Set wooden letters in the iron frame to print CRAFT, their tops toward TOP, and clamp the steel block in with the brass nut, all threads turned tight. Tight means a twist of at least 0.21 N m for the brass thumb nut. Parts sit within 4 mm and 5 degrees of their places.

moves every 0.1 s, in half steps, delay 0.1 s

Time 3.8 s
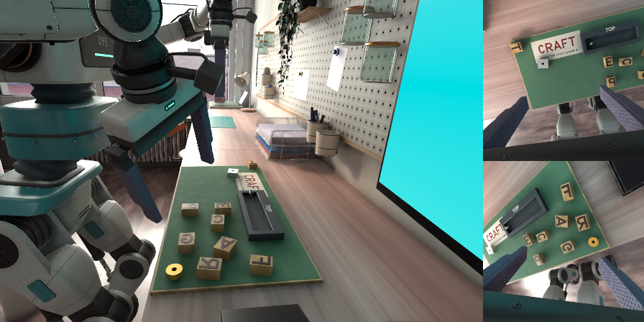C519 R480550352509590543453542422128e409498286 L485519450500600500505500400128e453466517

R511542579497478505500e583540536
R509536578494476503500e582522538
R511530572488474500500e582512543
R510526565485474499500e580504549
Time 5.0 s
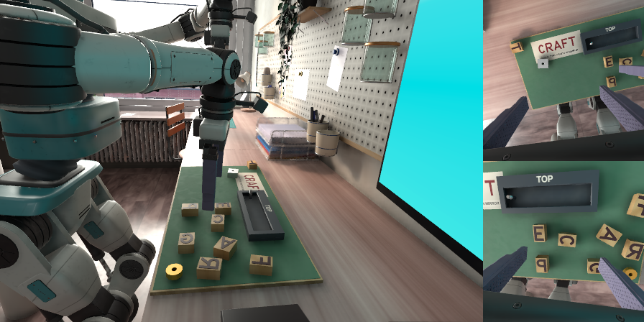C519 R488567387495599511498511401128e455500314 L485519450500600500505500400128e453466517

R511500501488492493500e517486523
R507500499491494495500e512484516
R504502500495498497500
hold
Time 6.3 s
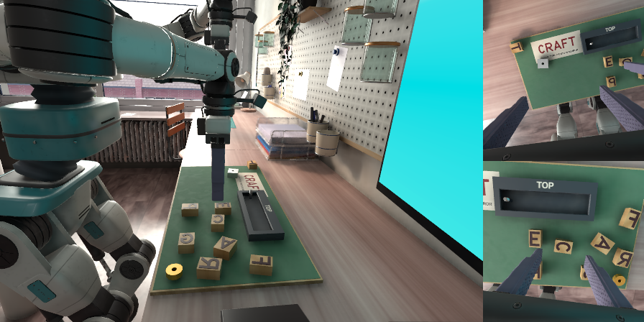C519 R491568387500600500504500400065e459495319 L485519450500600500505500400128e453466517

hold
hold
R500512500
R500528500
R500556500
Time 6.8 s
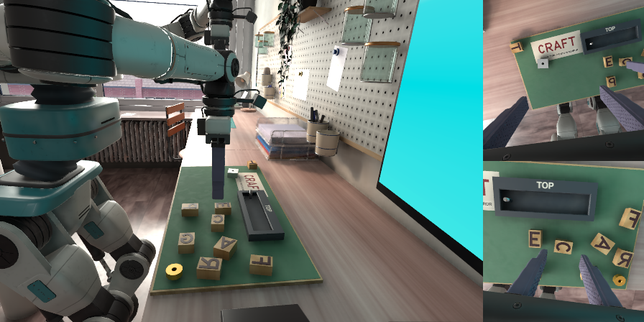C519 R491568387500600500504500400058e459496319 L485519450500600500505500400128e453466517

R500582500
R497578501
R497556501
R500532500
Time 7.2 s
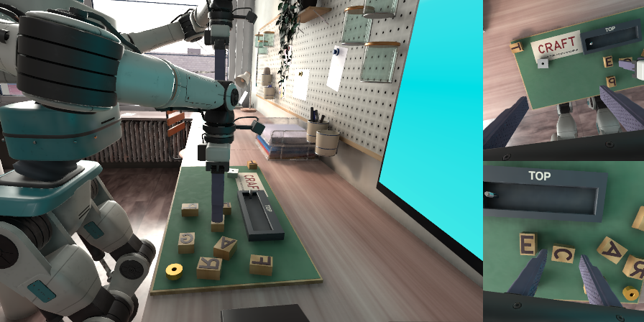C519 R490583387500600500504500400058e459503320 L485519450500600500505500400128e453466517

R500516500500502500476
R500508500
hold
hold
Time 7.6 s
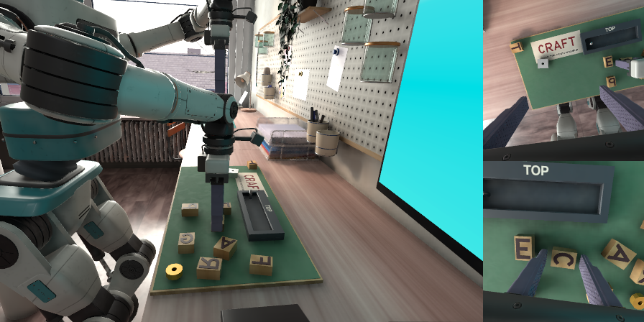C519 R490588387500600500503500400058e459505321 L485519450500600500505500400128e453466517

hold
hold
hold
R500498500500500500504
hold
R500500500
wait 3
R500482500
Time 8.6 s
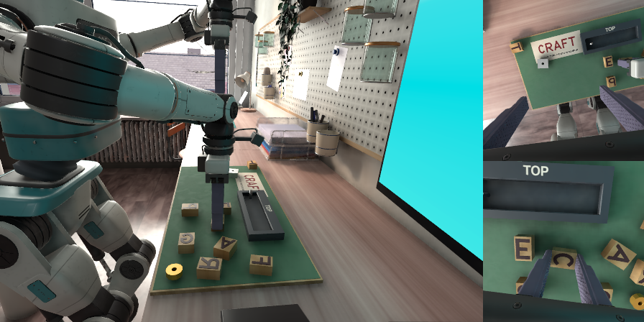C519 R490588387500600500503500400041e459505321 L485519450500600500505500400128e453466517

R503462499500502500500
R513440498500520500500
R526432494500542500500
R543456492500570500500
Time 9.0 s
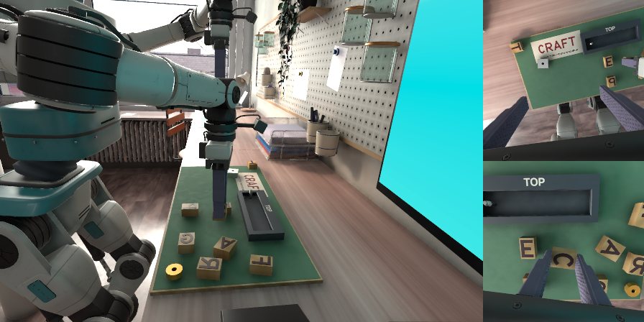C519 R492578387500600500493500400041e459502320 L485519450500600500505500400128e453466517

R558490491500592500500
R563506489500602500500
R564506487500602500500
R564504487499600497500e513498523
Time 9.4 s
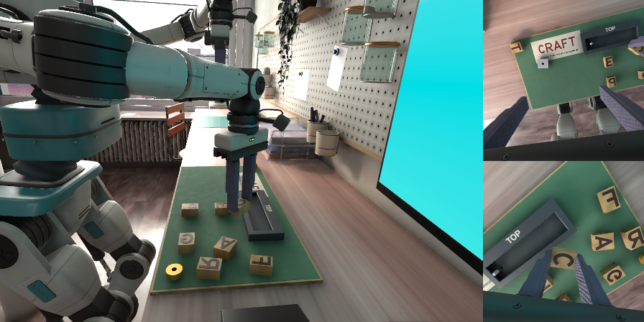C519 R505576384499600500431499428041e461501323 L485519450500600500505500400128e453466517

R559504489499594497500
R543504492499570497500
R527504497500544500500
R514500499500522500500
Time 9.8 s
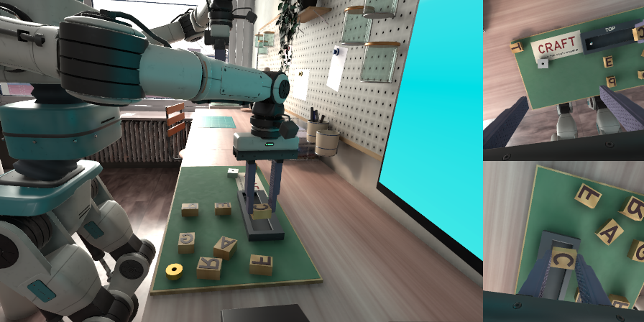C519 R516576382500600500402500481041e464501328 L485519450500600500505500400128e453466517

hold
hold
hold
R498518499
R498534499
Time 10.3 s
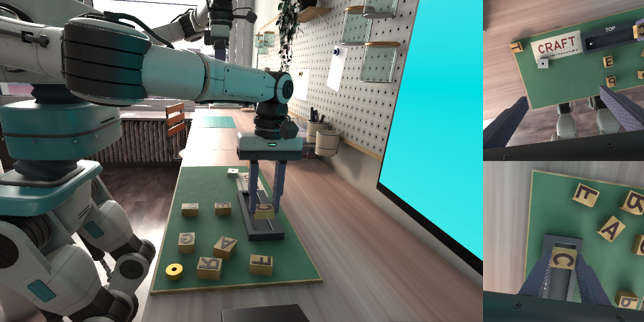C519 R517576382500600500401500487041e464501329 L485519450500600500505500400128e453466517

R498540499
R501536498501500498500
R501524498
R500512500500500500517
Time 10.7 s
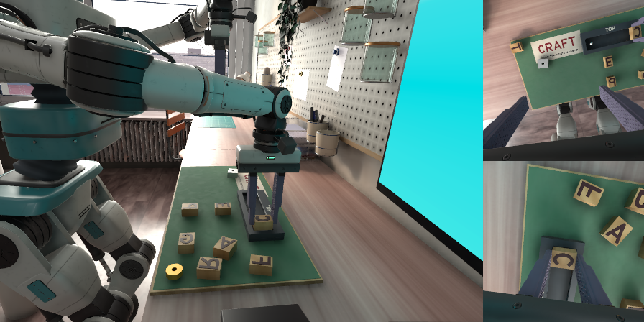C519 R517584382500600500401500487041e464505330 L485519450500600500505500400128e453466517

R500506500
hold
hold
hold
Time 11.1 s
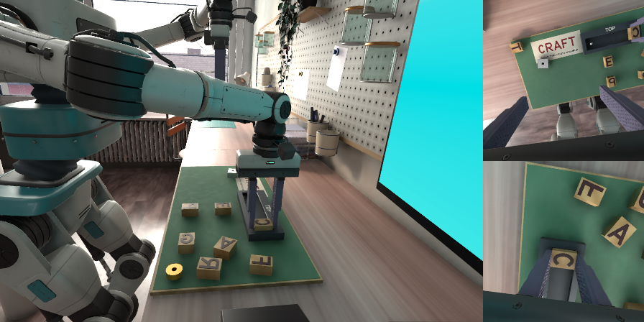C519 R517586382500600500401500487042e464506330 L485519450500600500505500400128e453466517

hold
hold
hold
R500480500 L508514511500500500460
R497462494 L516534525500498500460
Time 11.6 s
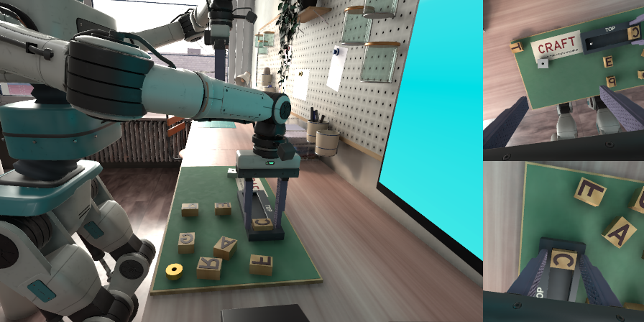C519 R516586382500600500401500487058e464506330 L486519450500600500505500400128e453466517

R474458468500506500500 L529560543500496500460
R451468436500510500500 L539582558500494500460
R435484414500514500500 L544592565500494500464
R427500405500516500500 L547596569500494500500e489544533
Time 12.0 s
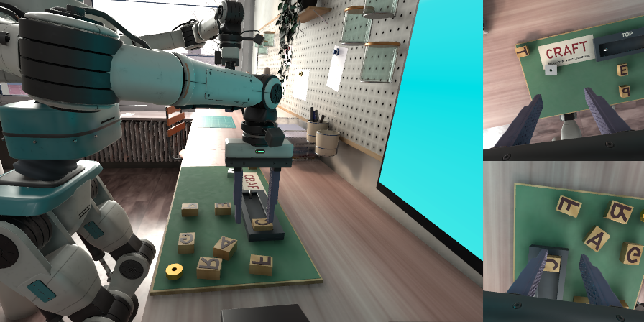C519 R509577372501600500400501492058e459502321 L493534461500600499508499400065e453473523

R422508405499516502500 L547596569500494500500
R428508410499516502500 L547596569501494498500
R446504432501512503500 L547596569501494498500
R465504456501506503500 L547594569501494498500
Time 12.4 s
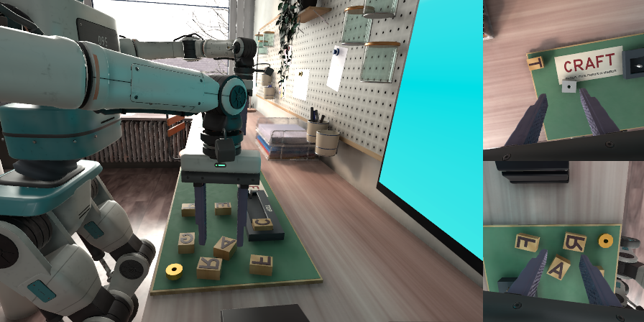C519 R493578353501600500400501504058e442500302 L503555476499600499512500401058e451484529

R484502480499502502500 L546594566501494498500
L543588563501494498500
R500500500 L533566548
L520542529501498498500
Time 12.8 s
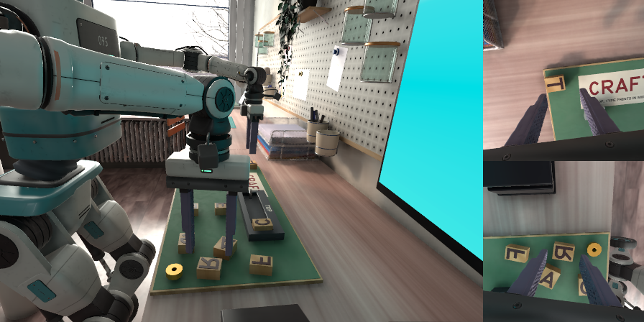C519 R490579349500600500400500505058e436500297 L513575490499600500517500401058e450494530

L511518513
hold
hold
hold
R500516500
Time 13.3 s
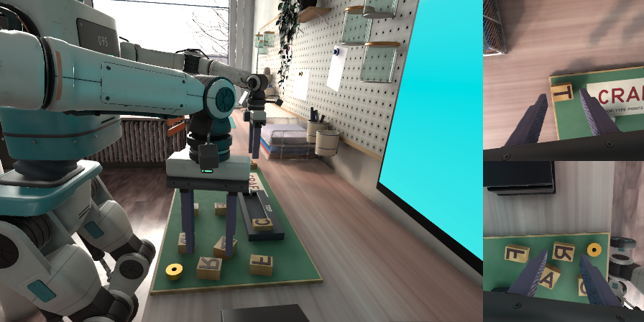C519 R490579349500600500400500505058e437500298 L515579493500600500517500401058e451496529

R500532500500502500500
R500540500
R500538500
R500526500
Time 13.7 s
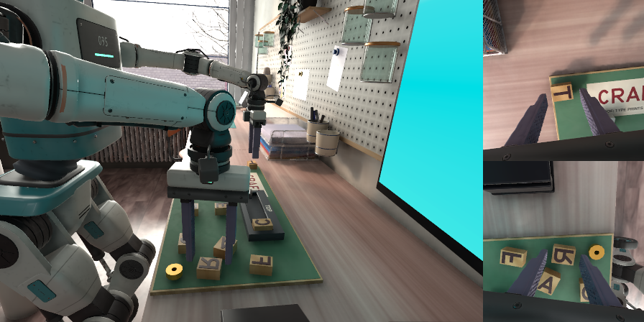C519 R490584349500600500400500506058e437502298 L515579493500600500517500402058e451496529

R500514500500500500476
hold
hold
hold
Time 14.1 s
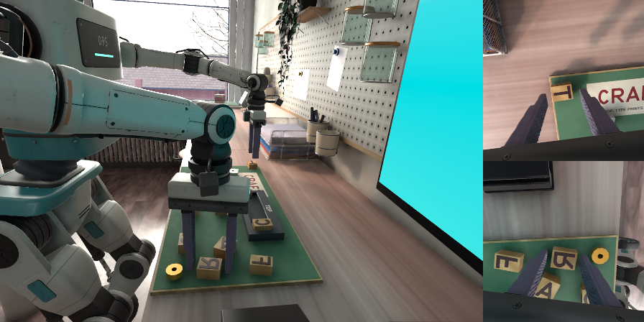C519 R490588349500600500400500506058e438503299 L515579493500600500517500402058e451496529

hold
hold
hold
hold
R500482500500500500504
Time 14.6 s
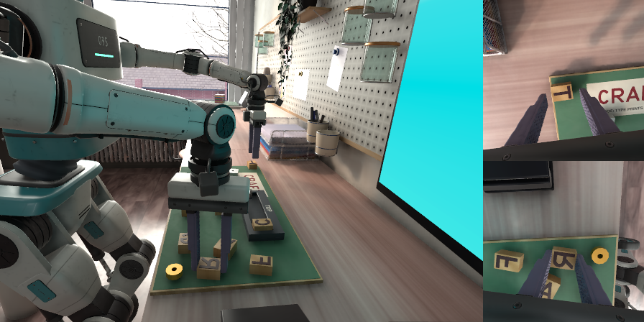C519 R490588349500600500400500506041e437503299 L515579493500600500517500402058e451496529

R503462504
R511442517500498500500e511474504
R521432537500496500500
R539454567500490500500 L500502500
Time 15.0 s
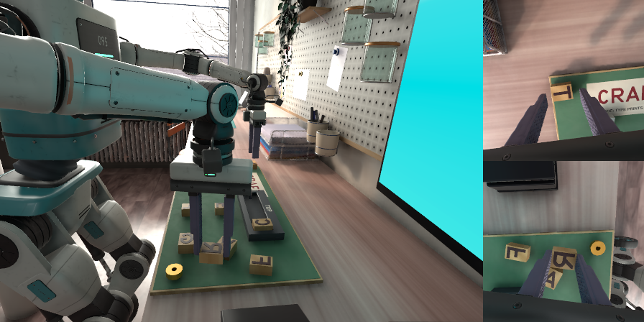C519 R492579351500600500400500505041e438500299 L515579492500600500517500402058e451496529

R556488590500488500500
R563504601500486500500
R562506603500486500500
R560506599501486498500
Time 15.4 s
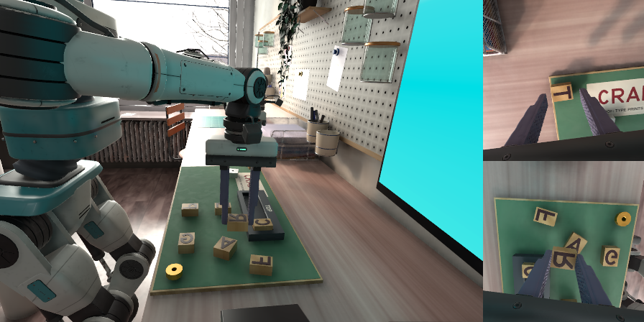C519 R504575371499600500400499495041e453500312 L515579493500600500517500402058e451496529

R556506590502488496500
R542504569501490498500
R526502544501494498500
R514500519
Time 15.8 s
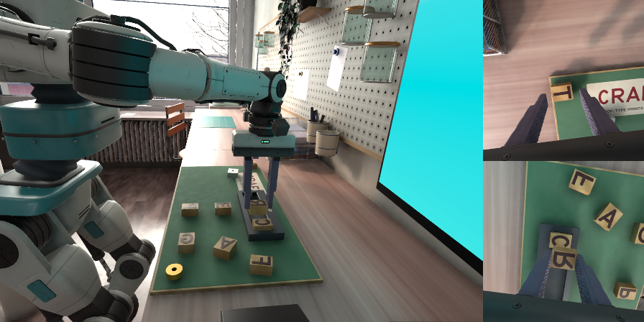C519 R514576388499600500401499487041e465502331 L515579493500600500517500402058e451496529

hold
hold
hold
R500518500
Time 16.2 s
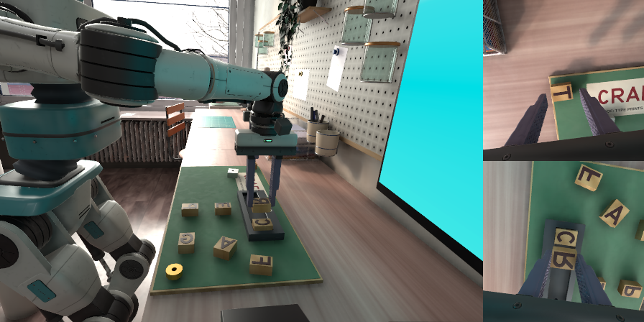C519 R516576389500600500401500487041e466502333 L515579492500600500517500402058e451496529

R499536502
R500542500
R501536498
R501524498
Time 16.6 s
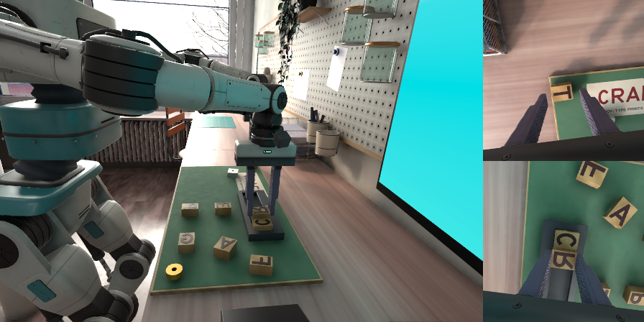C519 R516583389500600500401500487041e466505334 L515579493500600500517500402058e451496529

R501516498498500499517
hold
hold
hold
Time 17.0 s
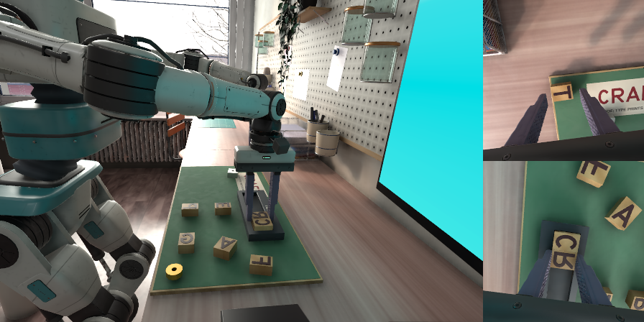C519 R515586389500600500401500487041e466506335 L515579493500600500517500402058e451496529

hold
hold
hold
hold
R500482500
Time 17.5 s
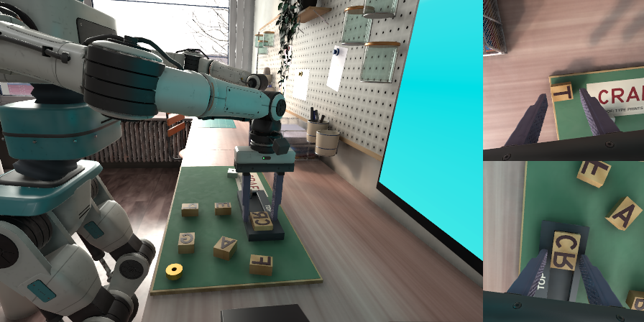C519 R516586389500600499401500487058e466506335 L515579493500600500517500402058e451496529

R499464497500506500500
R490458485500536500500
R476466469500570500500
R470480459500592500500
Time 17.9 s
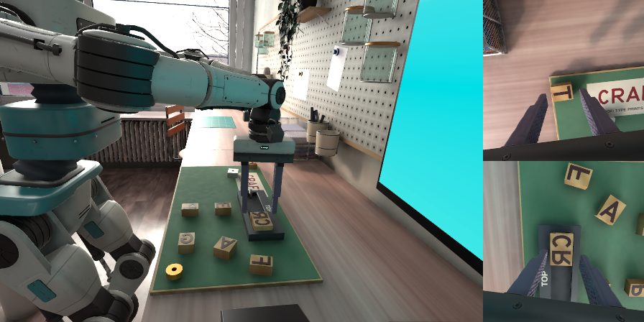C519 R514579387500600500400500506058e465504332 L515579493500600500517500402058e451496529

R468496455502602501500
R468504455502606501500e472498451
R466504454500608500500
R466504454499608502500
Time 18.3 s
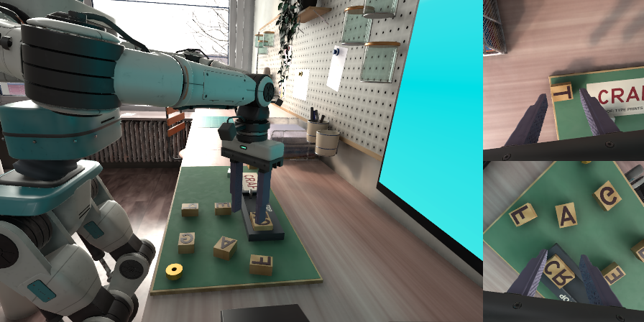C519 R507578377501600500433500574058e459503321 L515579492500600500517500402058e451496529

R466504454499608502500
R468504455499606502500
R470504459500598500500
R478504470500574500500
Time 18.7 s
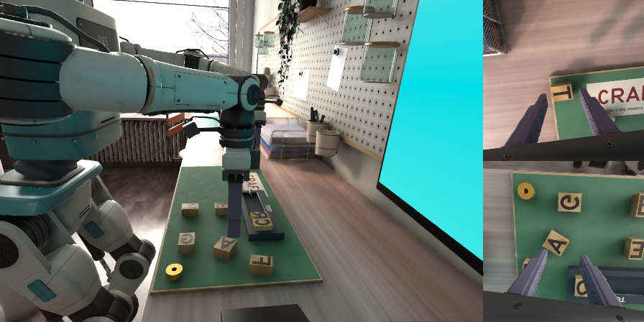C519 R499578367500600500506500600058e452504311 L515579493500600500517500402058e451496529

R486502481500548500500
R493500492499524502500
R497500496
hold
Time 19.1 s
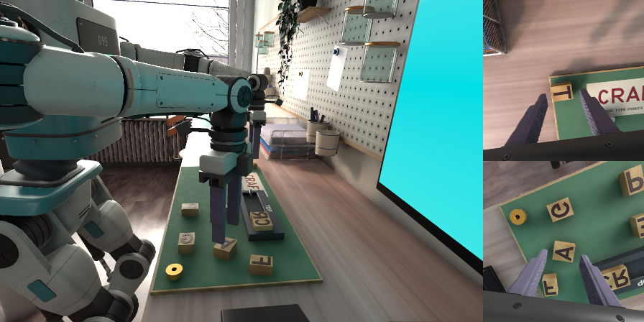C519 R497579364500600500537500593058e448504307 L515579493500600500517500402058e451496529

hold
R500516500
R502532501
R500540500
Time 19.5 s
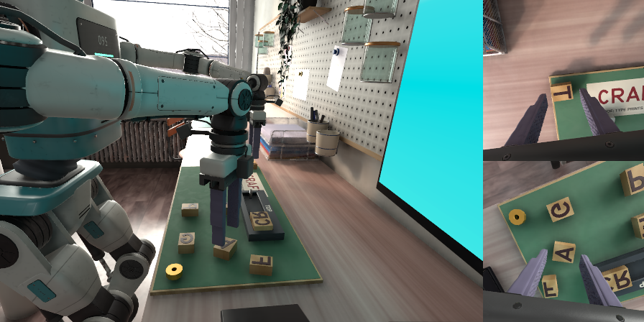C519 R497581364500600500537500593058e448504307 L515579493500600500517500402058e451496529

R500536500
R500526500
R502514501501502498476
hold
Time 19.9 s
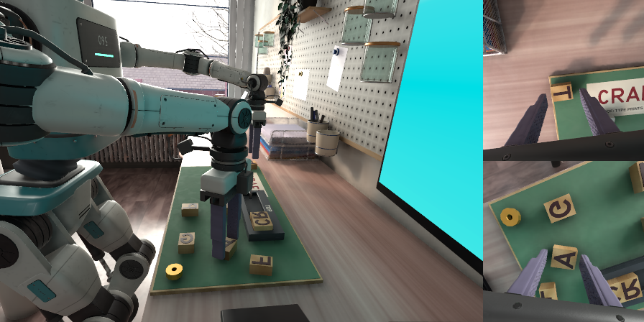C519 R497588364500600500537500593058e448508308 L515579492500600500517500402058e451496529

R498500499500500500500
hold
R500500500
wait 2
R500500500500500500504
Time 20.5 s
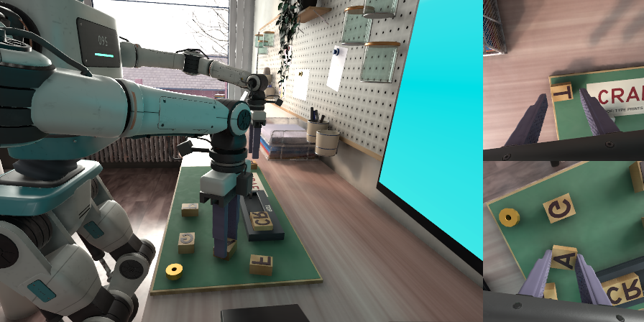C519 R497588364500600500537500593041e448508308 L515579493500600500517500402058e451496529

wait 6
R500484500
R501466503500498500500
R504442509500484500500e507470499
R510428519500466500500
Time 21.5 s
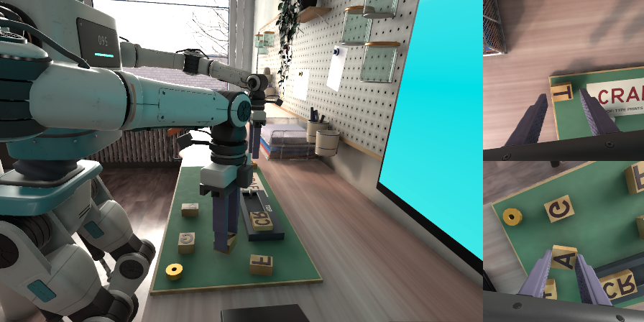C519 R497583364500600500535500594041e448507308 L515579492500600500517500402058e451496529

R517452535500440500500
R523486549499416502500
R529502555499404502500
R530504558500402500500
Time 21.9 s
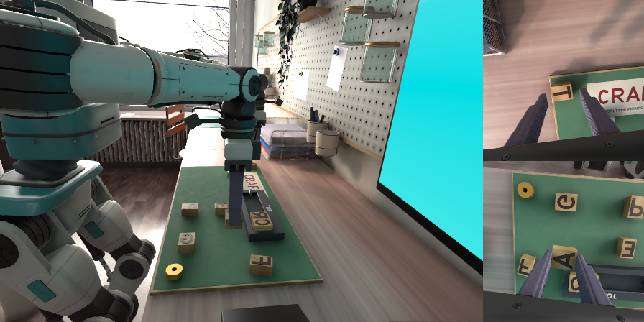C519 R501575373499600500485500599041e453502313 L515579493500600500517500402058e451496529

R528504557501402498500
R529502555501402498500
R529502555503402499500
R526504556503402499500
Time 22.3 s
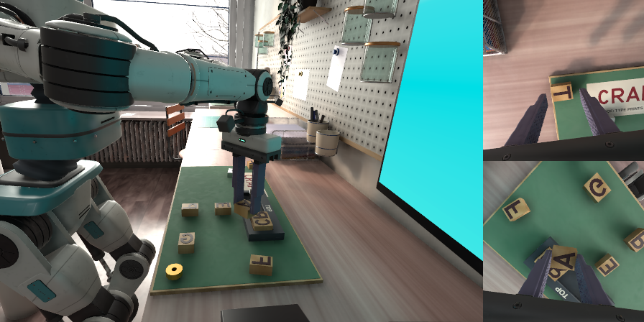C519 R508576385500600500422500562041e461503324 L515579493500600500517500402058e451496529

R526504553501404498500
R524502547500412500500
R518502537500436500500
R513502523501460498500
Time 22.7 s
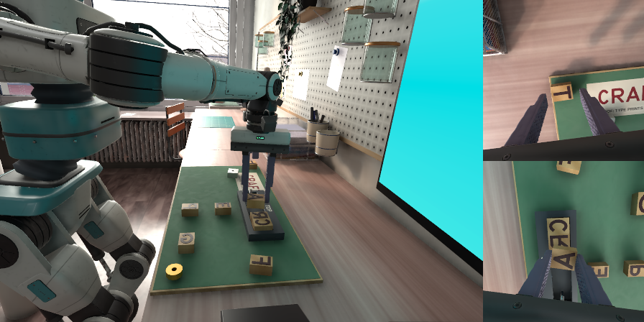C519 R513576396499600500400499499041e467503336 L515579493500600500517500402058e451496529

R506500510501480498500
hold
hold
hold
R499516502
